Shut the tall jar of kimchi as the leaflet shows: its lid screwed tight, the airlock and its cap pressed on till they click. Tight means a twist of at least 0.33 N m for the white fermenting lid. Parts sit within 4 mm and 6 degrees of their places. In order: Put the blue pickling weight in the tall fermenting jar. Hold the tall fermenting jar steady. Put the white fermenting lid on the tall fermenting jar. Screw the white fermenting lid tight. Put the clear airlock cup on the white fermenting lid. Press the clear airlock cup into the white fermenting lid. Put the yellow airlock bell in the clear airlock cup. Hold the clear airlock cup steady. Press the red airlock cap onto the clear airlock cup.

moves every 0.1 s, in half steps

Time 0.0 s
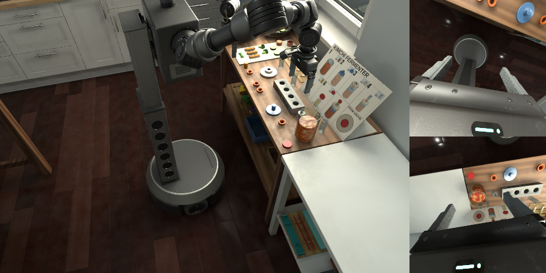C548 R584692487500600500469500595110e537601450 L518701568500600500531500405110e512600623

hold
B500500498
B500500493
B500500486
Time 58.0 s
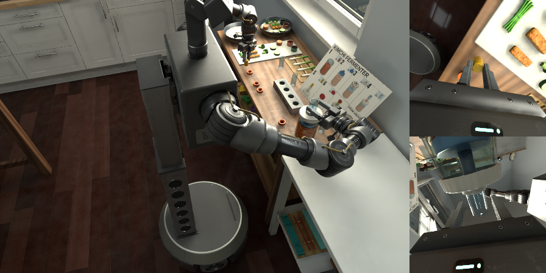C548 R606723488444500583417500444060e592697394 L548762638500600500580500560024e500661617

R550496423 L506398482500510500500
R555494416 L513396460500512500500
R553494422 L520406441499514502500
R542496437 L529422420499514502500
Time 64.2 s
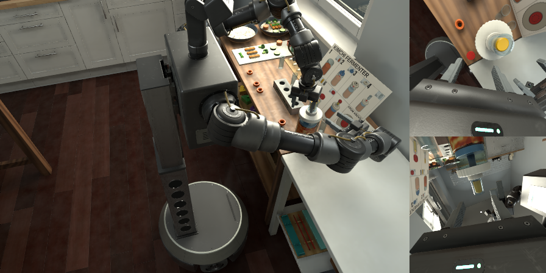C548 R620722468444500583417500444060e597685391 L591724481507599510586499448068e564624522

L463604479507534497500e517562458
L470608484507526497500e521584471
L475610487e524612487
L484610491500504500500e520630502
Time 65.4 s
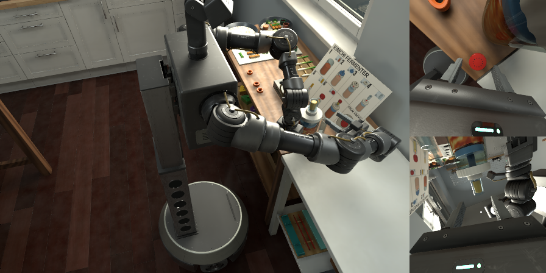C548 R620722468445500583417500445060e597685391 L583767476511599512575500433068e569664517

L500516500
L502534501e497536498
L502542501e495548504
L502534501e495542504
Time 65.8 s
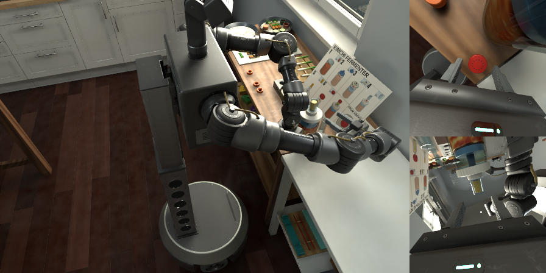C548 R620722468444500583417500444060e597685391 L583772476511599513575500434068e569670517

L499520502
L500506500
hold
L500500500501500498462
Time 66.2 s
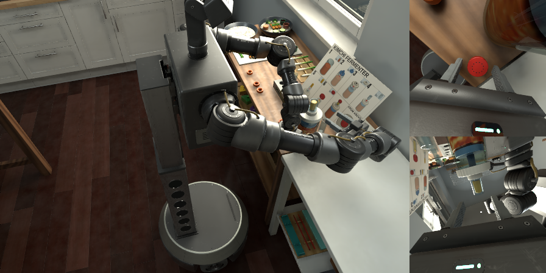C548 R620722468444500583417500444060e597685391 L583775476511599513575500434068e568673517

hold
L500500500500500500500
hold
hold
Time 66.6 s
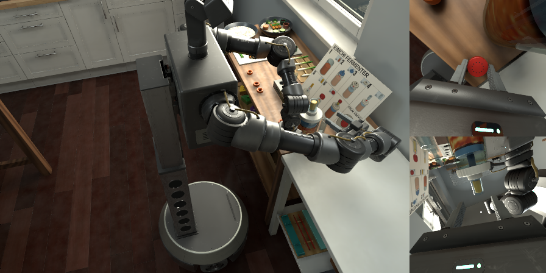C548 R620722468444500583417500444060e596685391 L583775476511599513575500433045e568673517

hold
L499496502
L499476502
L500450500
L501420498
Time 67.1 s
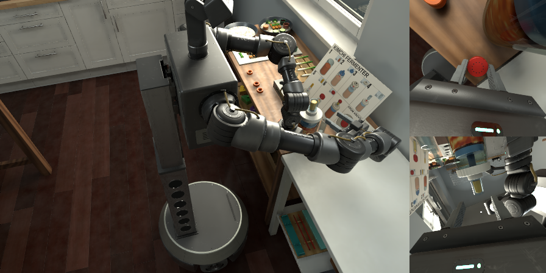C548 R620722468444500583417500444060e596685391 L583770476511599513575500434045e569669518

L500400500
L500388500e502398504
L500386500e497390500
L500384500e490382497
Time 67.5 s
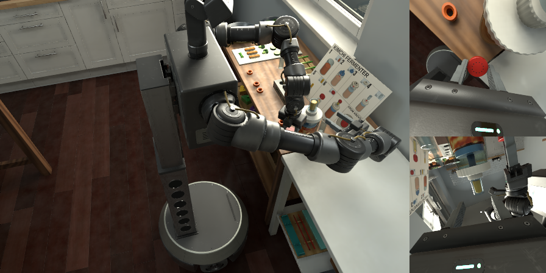C548 R620722468444500583417500444060e597685391 L583749476512598513575500433045e569650519

L500386500e483390503
L503384502e476388503
L508384506e471392506
L521390512e469406512
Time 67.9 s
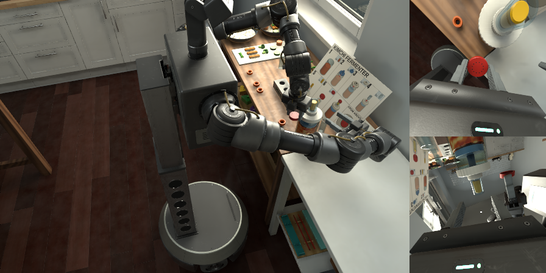C548 R620722468444500583417500444060e596685391 L584725477512598513575500433045e565628520

L537398521
L560420533
L579444544
L586484548
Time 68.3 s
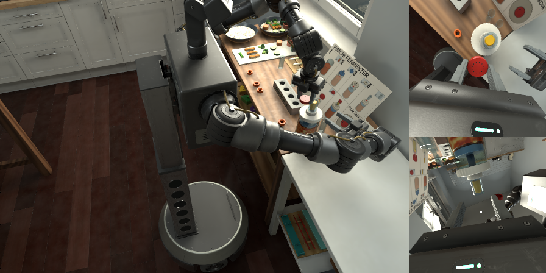C548 R619722468444500583417500444060e597685391 L595708483511599513575500433045e560617524

L579514544
L552538527
L522542511
L502530501
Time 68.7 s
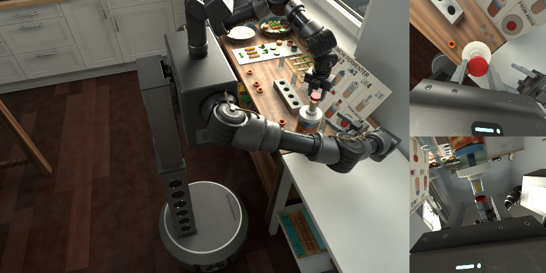C548 R620722468444500583417500444060e596685391 L606713489511599513575500434045e563622525

hold
hold
hold
hold
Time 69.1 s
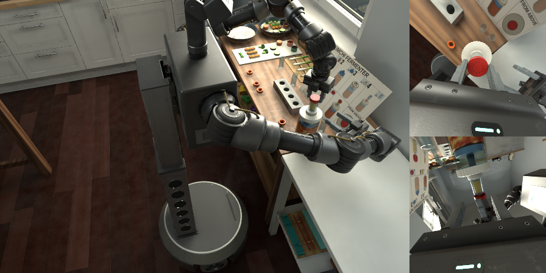C548 R620722468444500583417500444060e596685391 L606715489511599513575500433045e563623525

hold
L500504500
L502508501
L502512501
L500512500
